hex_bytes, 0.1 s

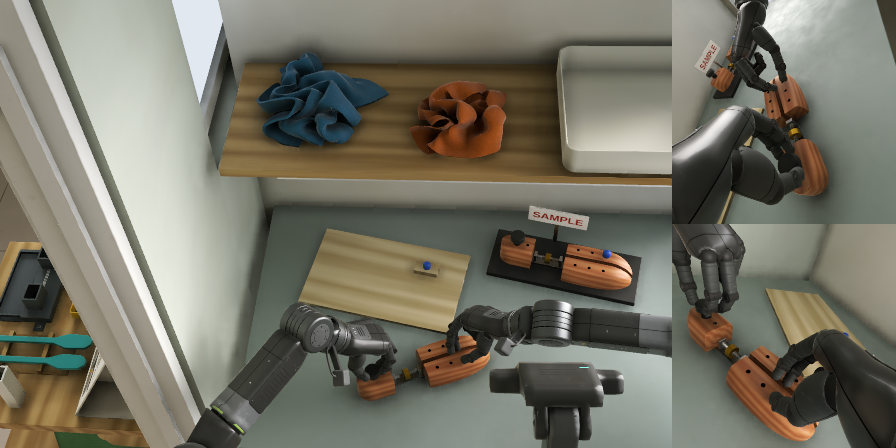R 110 1525 925, -39 91 -13, -63 -16 76, 13, tips 15 33 124, 24 61 125, 6 61 125, -10 40 66, -21 39 60. L -57 1505 884, 0 100 0, -92 0 -39, 18, tips 22 -30 124, 23 -63 125, 6 -64 124, -9 -40 59, -21 -40 54. Base. Camera 1580, -6 77 63, 100 8 0

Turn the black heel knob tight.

800800800800800800C268008008008008008008008008008008008008008008008018017FB8047FF89FFC28008008008008008007FF80D7F87FA7F97F3800800800800800800
